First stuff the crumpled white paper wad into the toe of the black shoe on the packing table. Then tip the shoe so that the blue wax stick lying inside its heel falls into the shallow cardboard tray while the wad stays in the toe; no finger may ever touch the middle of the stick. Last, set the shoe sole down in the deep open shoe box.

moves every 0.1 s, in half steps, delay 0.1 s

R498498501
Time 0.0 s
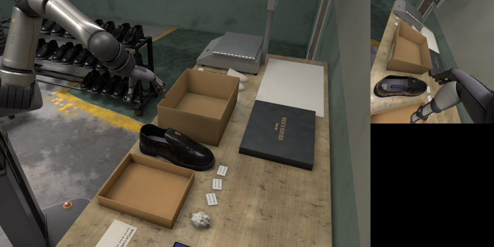C537 R474617436500600500591500541081t513490603i518589604m503590605r489590602e396556467

R500500503
R507504502499496498500
R515512504496492495500
R531524505493484490500e519498476
R545536507490478487500e527498462
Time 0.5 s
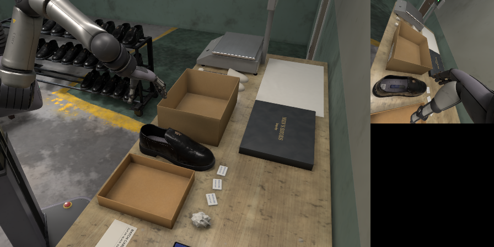C537 R476618436501600499590499543081t513490603i518589604m503590605r489590602e397556467

R560548510487470482500e536500448
R574556515485466476500e545504439
R584564522483462470500e551508427
R594568530482460466500e557514415
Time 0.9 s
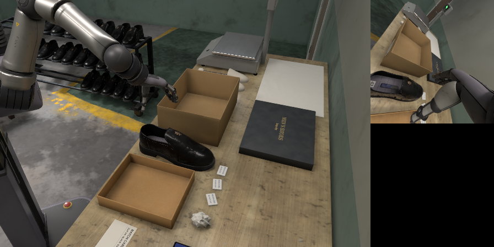C537 R485625437511599494582495556081t513490603i518589604m503590605r489590602e402556460

R601568535481460462500e560520406
R605562537479464456500e562530396
R606554536478470454500e561538387
R605544531477476452500e558548380
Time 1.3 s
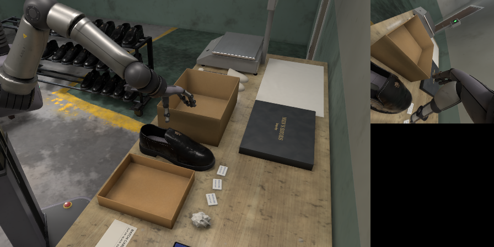C537 R501635442532594488567487573081t513490603i518589604m503590605r489590602e411559447

R601530522475484454500e553560373
R596518506473492458500e546572368
R587506483472500466500e538584367
R575496457472508476500e528594367
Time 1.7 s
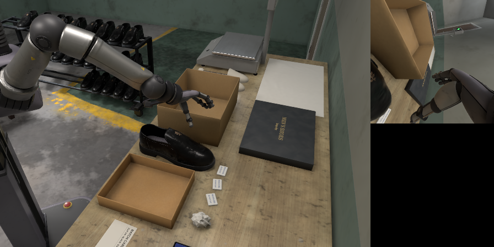C537 R518640445554582480557482580081t513490603i518589604m503590605r489590602e419566430

R559492429474512485500e516602371
R543492403475512496500e505608376
R523498380478510507500e494612385
R503504363482506516500e484612395
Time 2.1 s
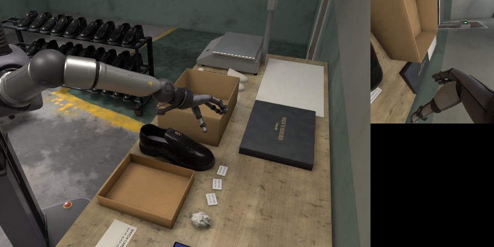C537 R528640434558574466560489579081t513490603i518589604m503590605r489590602e423581410

R483514353486502521500e474612405
R465522349491496524500e464610415
R451528350496490525500e459606425
R440532355502484523500e455596436
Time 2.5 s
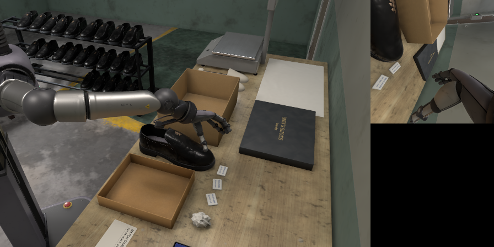C537 R525642412550577460562501579081t513490603i518589604m503590605r489590602e420598395

R431536364506480521500e452588446
R429536378508478514500e452580456
R428534394510478510500
R434530412509480506500
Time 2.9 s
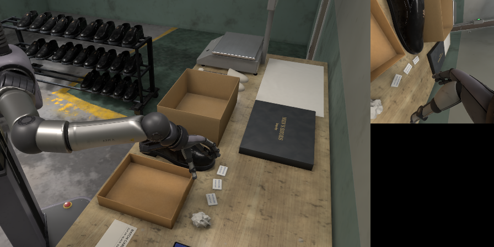C537 R515647392545583468553504585081t513490603i518589604m503590605r489590602e413612385

R442526429510484503500e466552478
R452522446507488502500e471536484
R465514463506492501500
R479508478503494500500
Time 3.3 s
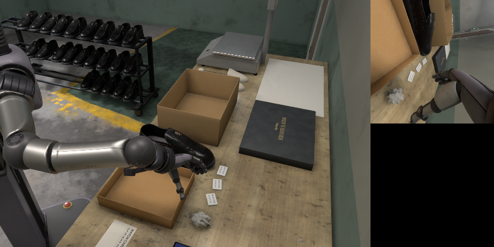C537 R507652381546585476546501589081t513490603i518589604m503590605r489590602e407621382

hold
hold
hold
hold
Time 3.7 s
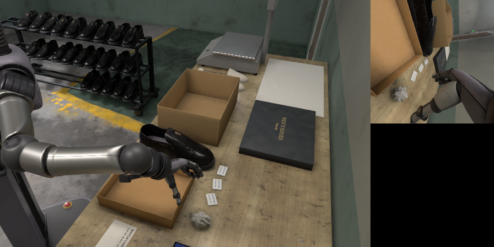C537 R505653379546586478544500590081t513490603i518589604m503590605r489590602e405622381

hold
hold
R497498502
R496496505
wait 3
R498502501t500501500i500499500m500499500r500499500
R503522500t500509501i500491501m500491500r500491500
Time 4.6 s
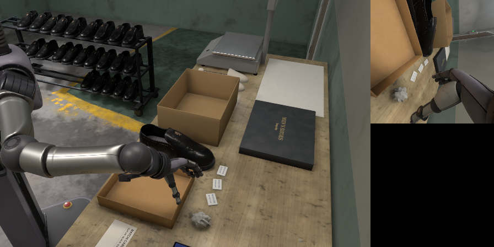C537 R505652379546586478544500590081t513490603i518589604m503590605r489590602e405623381

R508546497i500487501m500488500r500488500
R510566497t500507501i500494501m500489500r500489500
R514574495t500506500i500496500m500495500r500495500
R514574495t500502500i500499500m500501500r500498500
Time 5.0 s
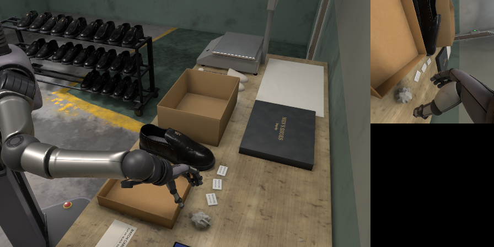C537 R506659379546586478544500590067t513499605i518578606m503577605r490577602e405622381

R514572495t500501500m500502500r500496500
R514564495t500505500i500496500m500495500r500495500
R514558492t500505500m500495500
R516548491t500505500i500496500m500495500
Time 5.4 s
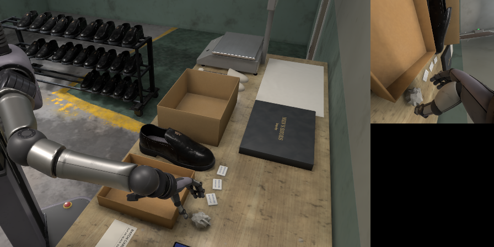C537 R508670378546586478543500590059t513503605i518575606m503575605r490573602e409619383

R517542490t500501500i500500499m500499500
R518538491t500501500i500500499
R520534493t500501500i501500500m500499500
R515526496i500499501
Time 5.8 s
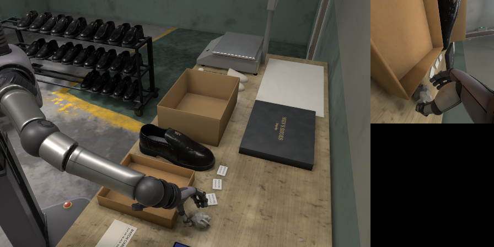C537 R511676376546586478544500590055t513506605i518573605m503573605r490572602e416616387

Rt500501500i500498501
Ri500499500m500499500
Rt500504500i500497500m500496500r500496500
Rt500512500i500489500m500488500r500488500
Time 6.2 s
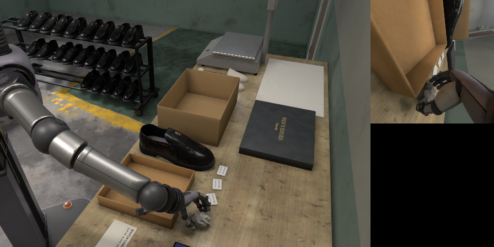C537 R513680375546586478544500590053t513507605i518571606m503572605r490572602e420617391

Ri500489500
Rt500501500i500500499m500500499r500495500
Rt500501500i500497500m500497500r500498500
Ri500497500m500498500r500495500
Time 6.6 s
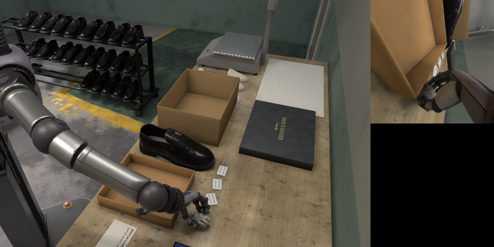C537 R513680375546586478544500590037t513514605i518564605m503564605r490561602e421617391

Rr500494500
hold
Rt500502500i500498500m500498500r500497500
hold
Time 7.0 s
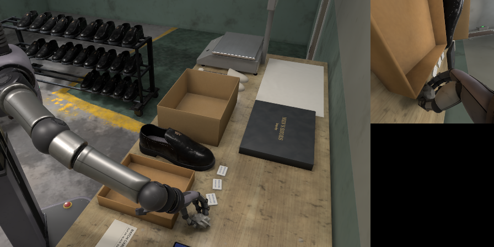C537 R513680375546586478544500590033t513515605i518560606m503562606r490556602e421617391

hold
Rt500503499i500498499m500498499r500499500
Rr500498500
hold
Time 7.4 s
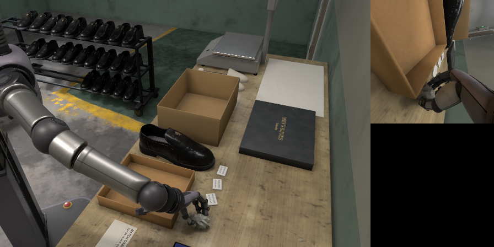C537 R513680375546586478544500590030t513516605i518558605m503560605r490554602e420617391

R498496504i500499500
R492476513m500499500
R484446529e451492461
R477422547500500500500
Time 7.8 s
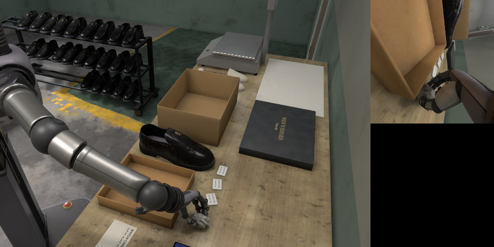C537 R513679376546586478544500590029t513517604i518558605m503560605r490553602e420617391

R469410563501500502500
R464410579501498504500
R461416591501496504500
R455424603500496507500e457544479
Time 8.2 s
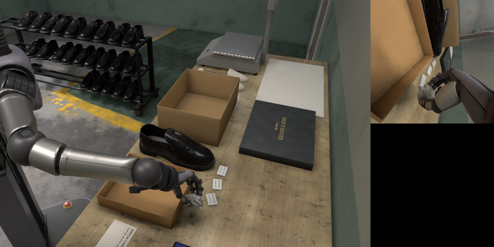C537 R508667386545587479543499590029t513517604i518558605m503560605r490553602e409619383

R448432611502496509500e468532487
R444438619504494512500
R440444624505494514500
R441450629505494514500
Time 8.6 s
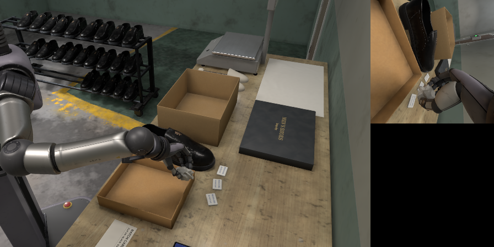C537 R501656402541589482540500592029t513517604i518557605m503560605r490553602e403626380

R440456630504494512500
R439466633504494509500
R438476634
R436490635504496505500
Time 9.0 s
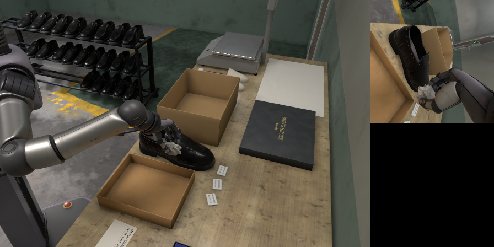C537 R492650422536592485537501593029t513517604i518557605m503560605r490553602e403625380

R437498637
R436506638
R436508638
R446508615
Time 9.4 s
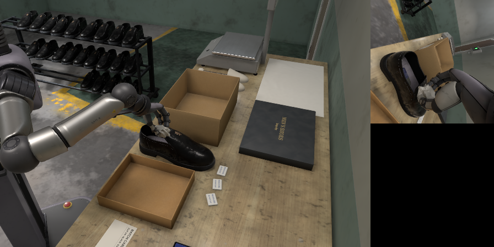C537 R484650440535593486536500593029t513517604i518557605m503560605r490553602e404623381

R463506575
hold
R492500513
hold
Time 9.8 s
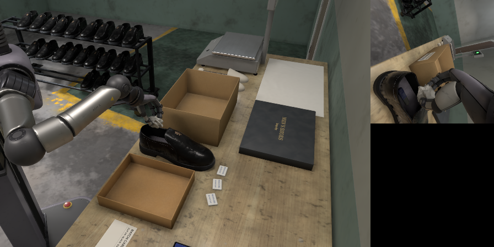C537 R477651454535593486536500593029t513517604i518557605m503560605r490553602e408619382

hold
R500502503
R504522499
R512544496
R517560492
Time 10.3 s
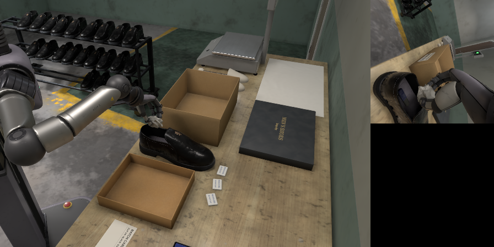C537 R477651454535593486536500593029t513517604i518557605m503560605r490553602e408619382

R520562493
R518558494
R516550495
R510536497t500499500i500503500m500502500r500504500
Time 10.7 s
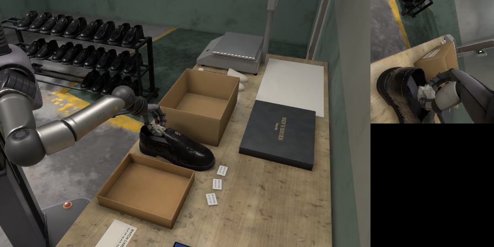C537 R480660453535593487536500593029t513517604i518557605m503560605r490553602e408619382

Rt499496500i500507500m500506500r500510500
Rt499493500i500510500m500508500r500511500
Ri500508500m500507500r500510500
Rm500504500r500508500
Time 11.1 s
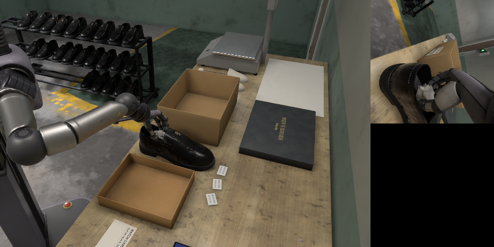C537 R481665453535593486536500593038t513514604i518564605m503565605r490561603e409619383

hold
Rt500497500i500503500
Ri500504500
Rt501496501
